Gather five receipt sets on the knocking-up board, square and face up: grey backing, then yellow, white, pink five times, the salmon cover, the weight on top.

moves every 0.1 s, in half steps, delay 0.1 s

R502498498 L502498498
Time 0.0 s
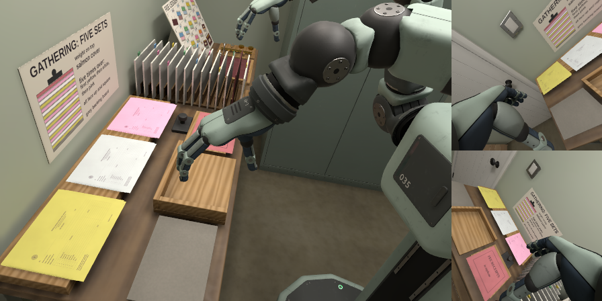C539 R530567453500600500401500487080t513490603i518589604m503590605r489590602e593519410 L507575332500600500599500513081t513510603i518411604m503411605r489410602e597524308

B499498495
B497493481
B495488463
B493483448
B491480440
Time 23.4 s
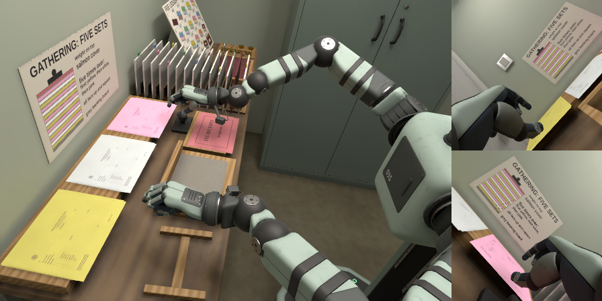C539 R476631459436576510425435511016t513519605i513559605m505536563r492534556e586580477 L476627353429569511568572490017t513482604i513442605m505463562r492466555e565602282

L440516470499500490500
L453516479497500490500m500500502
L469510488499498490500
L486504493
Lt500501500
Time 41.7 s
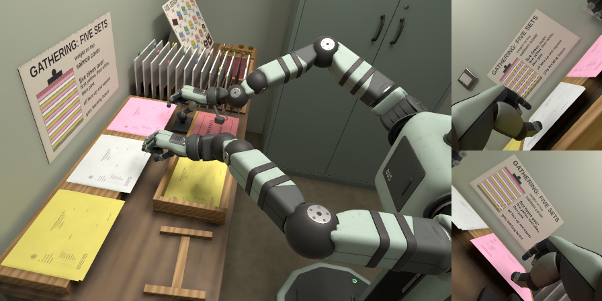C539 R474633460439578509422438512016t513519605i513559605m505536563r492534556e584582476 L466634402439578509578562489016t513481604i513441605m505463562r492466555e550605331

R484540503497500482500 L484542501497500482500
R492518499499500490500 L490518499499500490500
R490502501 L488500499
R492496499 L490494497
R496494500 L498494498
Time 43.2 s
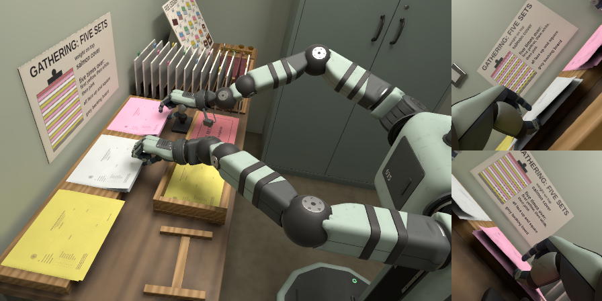C539 R468638462439579510422438512009t513524604i513556605m505537562r492534555e580586472 L460639402438578508577562489010t513476604i513444605m505464562r492466556e551607336

R506502498503500514500t500505500i500494500 L506502498503500512500t500497500i500504500
R508504497501500512500t500506500i500494500 L508502497503500510500t500497500i500504500
R508502497t500505500i501495500 L508502497t499497500i500504500
R508502499t500506500i501494500 L508502497t500496500i501504500
Rt500506500i501494500 L506500496500500502500t500496500i501504500
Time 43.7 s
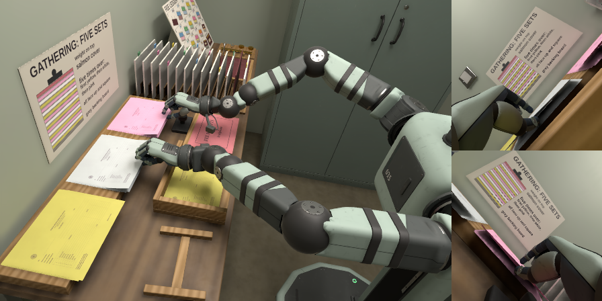C539 R470639461430571511430430511000t513531605i513549606m505537562r492534556e581588474 L461639402430571510570571491002t513472604i513450605m505463562r492466556e551607334

R502496498t500506500i501494500 L504496496t500496500i500505500
R500486498t500507499i501493498 L500488498t500496500i500505500
R498476498i500495499 L498478498t500496500i501505499
R498468498t500507497i501492497m500500499r500500498 L498468500t500496500i501505499
R496466500t500507497m500500497 L496466500t500495500i501506498e498494506
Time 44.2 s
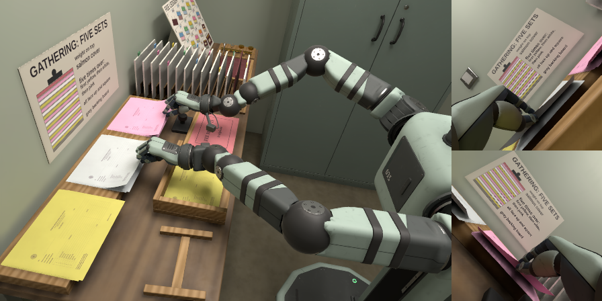C539 R469636461430571511430430511000t513535606i514547606m505537562r492534556e581587474 L461637402430570510570571490000t513467605i514455606m505463562r492466556e550606334

R498476500t500509497r500500497 L498476500t500494499e498502504
R500492498m500500497 Lt500494499i500503499
Rm500500498r500500498 Lt501493498i501507498m500500499r500500499
Rm500500498r500500498 Lm500500497r500500498
Lt501493498r500500497
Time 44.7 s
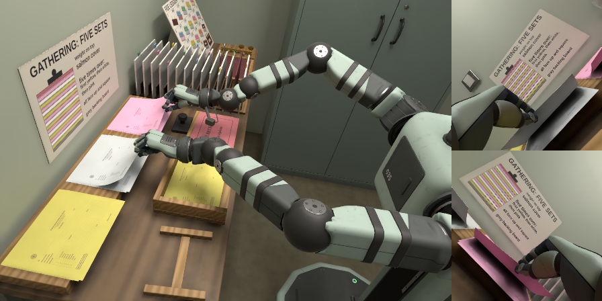C539 R469632462430571511430430511000t513532606i514544606m505537559r492534553e582585473 L460633402430570510570571490000t512466606i514454606m505463562r492466555e550606334

Rt500510497 Li501508497m500500497
R502496496 L502498496m500500498r500500498
Lm500500498r500499498
L502498496
hold
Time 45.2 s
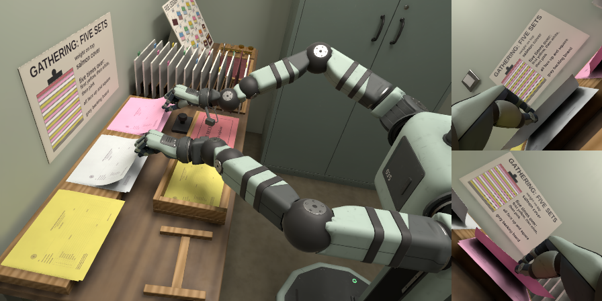C539 R469632461430571511430430511000t513532606i514544606m505537557r492534551e582584473 L460633402430570510570571491000t512466605i514454606m505463558r492466552e550606333

hold
hold
L510476495506498504500
L521452493511494511500
L529434494515492515500
L533428494517490517500
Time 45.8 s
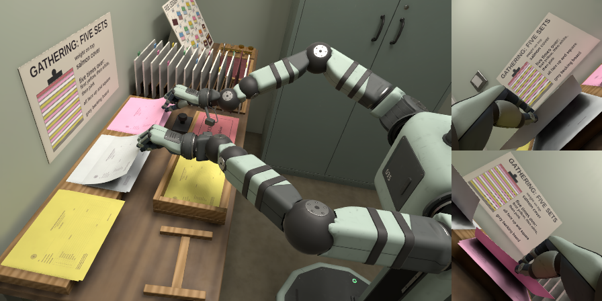C539 R468632461430571511430430511000t513532606i514544606m505537557r492534551e582584473 L462626402426566512566575496000t512466605i514454606m505463558r492465551e550604331

L541422493515490517500
L549422492513490517500
L559428490511492515500
L567438491507494513500
L577448492505494510500
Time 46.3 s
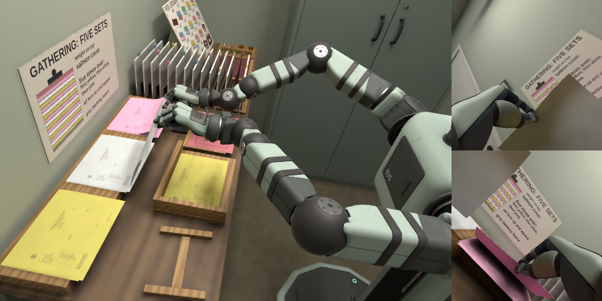C539 R469632461430571511430430511000t513532606i514544606m505537557r492534551e582584473 L475606400416552512554584511000t512466605i514454606m505463558r492465551e551596326

L583462492504496506500
L585482492
L581502494500498500500
L560530496
L538554497498498496500
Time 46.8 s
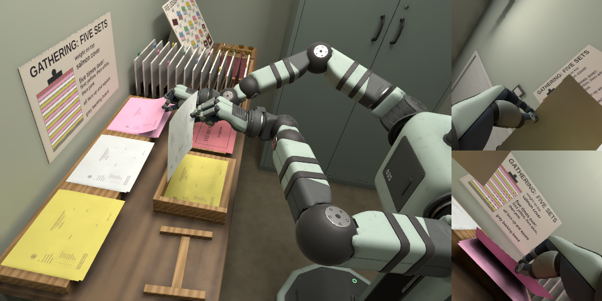C539 R469632461430571511430430511000t513532606i514544606m505537557r492534551e581585473 L496600399413549511550585514000t512466605i514455606m505463558r492465551e551595321

L521572490
L515580481
L532574476500500496500
L552568478501502492500
L553572482501502490500
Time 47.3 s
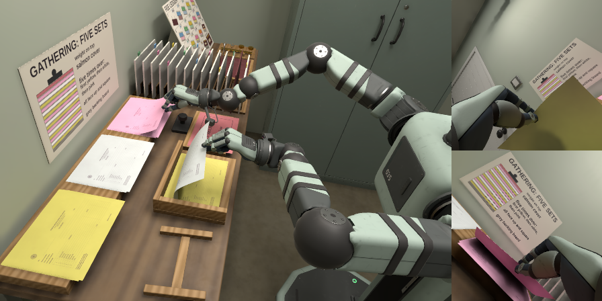C539 R468632461431571511430430511000t513533606i514544606m505537557r492534551e581585473 L504620395415552511553584514000t512466605i514454606m505463558r492465551e551596320

L545576485499502488500
R502498498 L533572492495504488500
Re498510502 L522566496491506487500
L514552497491506489500
L508536499489508489500i501508498
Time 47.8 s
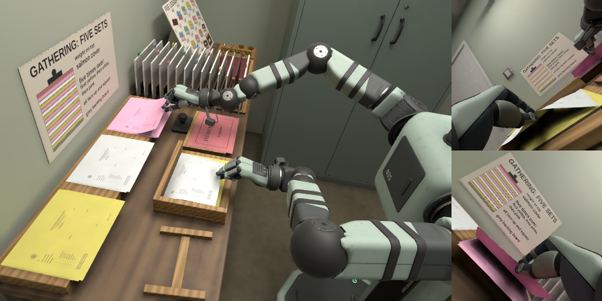C539 R469632461431571511430430511000t513533606i514544606m505537557r492534551e582585474 L514639393422561512562578508000t512466606i514454606m505463558r492465551e550602320

L500512500485510487500t501495498i501505498m500500501r500500501
L494496502483512483500t500497499i500504499m500500503r500501503
L496492502486510477500t500502499i500498500m500500505r500501504
L498492498488508477500t500507499i499494499
L506494494491504483500t500509499i499491499r500500502
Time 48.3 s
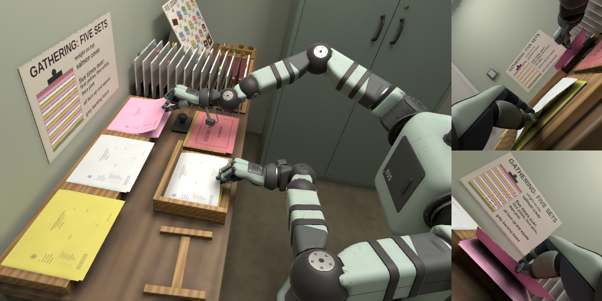C539 R469632461430571511430430511000t513533606i514544606m505537557r492534551e582585474 L514642393434575509574566493000t512468605i514455606m505464561r492466554e552613313

R504494498500500502500 L516496495497502492500t500507499i499492498
R512474499501500508500 L520494497t500503500i499496500
R522448496503498516500 L516488495i500499500
R531428490504498522500 L509470487502500506500t500504500i500496500
R537418485504500524500 L496456476501500512500t500506500i500494500
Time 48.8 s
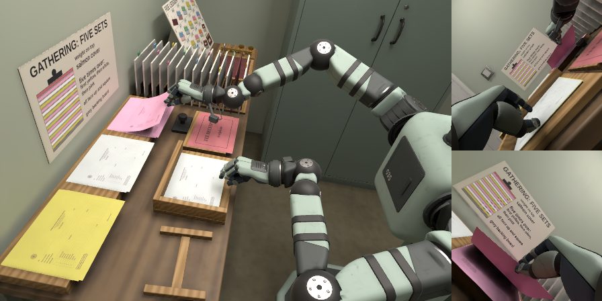C539 R472622460423563511438422509000t513533606i514544606m505537557r492534551e586581477 L517639392438578509577563490008t512475604i513446605m505463563r492466555e555623309

R544416469504500522500 L477452460503500514500
R550420454505500520500 L460454445503502514500
R551432434503498518500e516472499 L447460436501502512500
R548448421503498516500e505480490 L439470431501500510500i500499500
R545462413503500514500e491484479 L433480433501500508500
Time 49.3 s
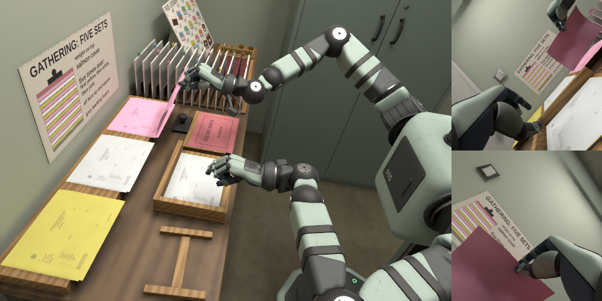C539 R483604449414549512452413507000t513533606i514544606m505537557r492534551e591573478 L507628379430570510570571490016t512481604i513441605m505463563r492466555e557615298

R541472405501500510500 L429484433501500508500
R539480401500498506500 L427490434
R537488400 L426496436
R536494396 L424502438
R532498398 L420504440500500498500
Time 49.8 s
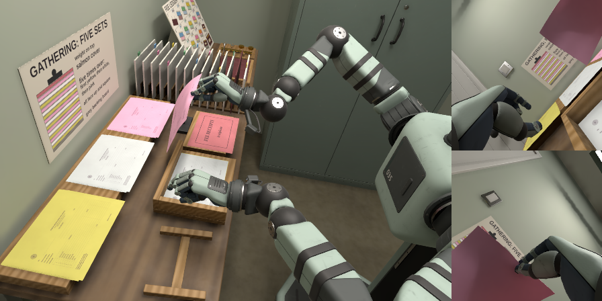C539 R493598422411543512457410506000t513533606i514544606m505537557r492534551e587572473 L487626361427567510567574491016t512481604i513441605m505463563r492466555e563603285

R529504410500500498500 L418510446498500496500e502510498
R526508426500500496500 L419514450498500494500
R520514447500502494500 L427518459499498490500
R512518471498502494500 L438518469499498488500
R505512490498500498500 L453514483499500488500
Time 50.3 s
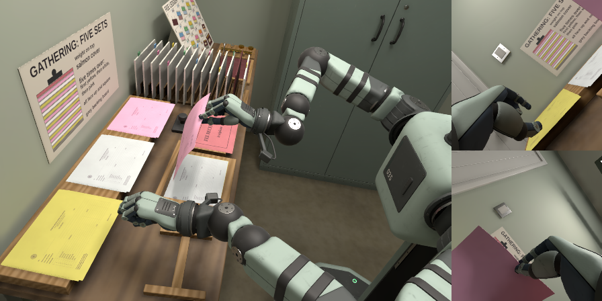C539 R500601402413547513454412506000t513533606i514544606m505537557r492534551e576586466 L465630347431572509572569491016t512481604i513440605m505463563r492466555e563603285

L469510490499498490500
R504498500 L486504495498498494500
hold
hold
L502498502500500500500
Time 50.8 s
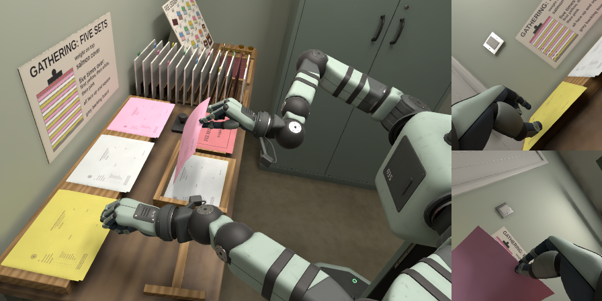C539 R500602401413547513453412506000t513533606i514544606m505537557r492534551e575587465 L459632345436576508576564490016t512481604i513440605m505463563r492466555e561603288

L502498502
hold
hold
R504498504 L502498502
hold
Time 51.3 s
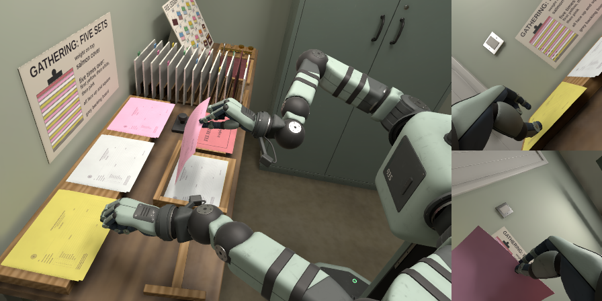C539 R500602401413547513453412506000t513533606i514544606m505537557r492534551e575587465 L459633345436577508576564490016t512481604i513440605m505463563r492466555e561603289

L502498504
R502498502
hold
hold
R502512502 L480524503499500490500
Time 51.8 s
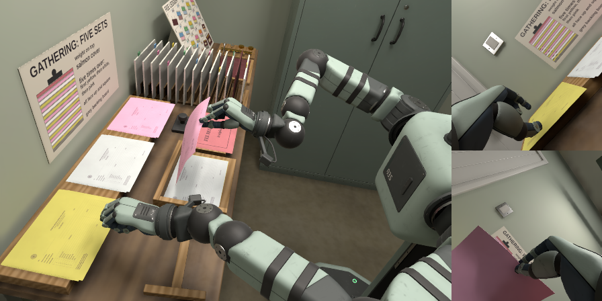C539 R500602402413547513453412506000t513533606i514544606m505537557r492534551e575587465 L459633345436577508576564490016t512481604i513440605m505463563r492466555e561603289

R502530500 L460548505496500478500
R503554492 L467552508496500476500
R511572485500500498500 L486538505497500482500
R536572479500500496500 L490520501499500490500
R556568478499500492500 L486504501e490510527
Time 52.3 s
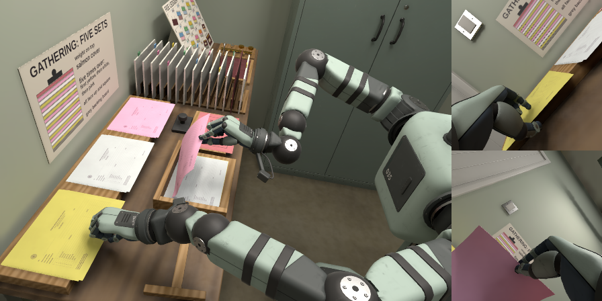C539 R501615399413548512453412506000t513533606i514544606m505537557r492534551e574585460 L452644346450586506585551489016t512481604i513440605m505463563r492466555e556604298

R557570486497500486500 L492496503
R545572491497500484500 L498494504
R534572495497500484500 L502488502
R524568496497500484500 L504486500
R514552499499500486500 L504482500
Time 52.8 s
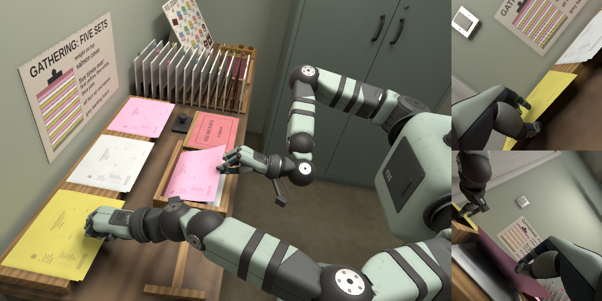C539 R514637396421560511440420509000t513533606i514544606m505537557r492534551e571599458 L450642346450587506586550489016t512481604i513440605m505463563r492466555e555604301

R508534501499500488500 L504482500500500502500t500498500i499501500
R500512502497500486500t500507498i500496499m500500501r500500501 L506484500501500510500i500501500
R494496502497500480500t500505498i500497499m500500503r500500503 L508490501503500518500t500496499i500504499m500500498r500500498
R494490504496500476500t500499499i500502500m500500505r500500504 L510494499503500520500t500498500i500502500m500500499r500501500
R498492506496500476500t500495499i499506500 L510496501503500520500t500496500i500504500m500500501r500500501
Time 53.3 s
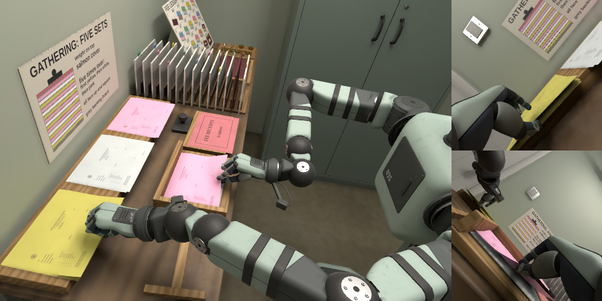C539 R514641395431572510429430510000t513532606i514544606m505536559r492534553e572609462 L451639346443582507581558490012t512478604i513443605m505463562r492466555e556604298

R508496505497500484500t500493498i498513499 L508498501503500518500m500500501r500500501
R518494499 L506500500503500516500t500497500i500504500
R528476496501500510500t500497500i500505499 L506500498503500514500t500497500i500504500
R534458497504500522500 L506500498501500512500t500497500i500504500
R524454500504500526500 L508500501t500497500i500504500
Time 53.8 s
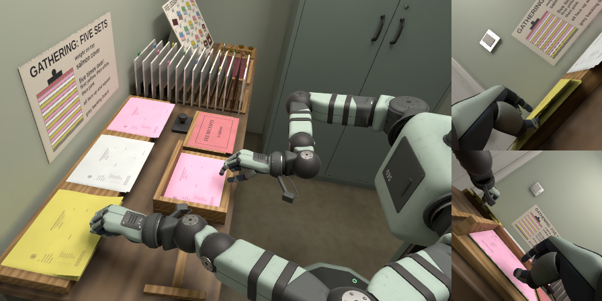C539 R519636395433573510428432510007t513526604i513554606m505537563r492534555e574616465 L452639346430571509571570491005t513473604i513448605m505463562r492466556e558607294

R510460501502500524500i500499500 L510502501t500497500i500504500
R502474500503500516500 Lt500496500i501504500
L502496500i501504500
R502498502 L500488502t500496500i501504500
L500478502t500496500i500504500
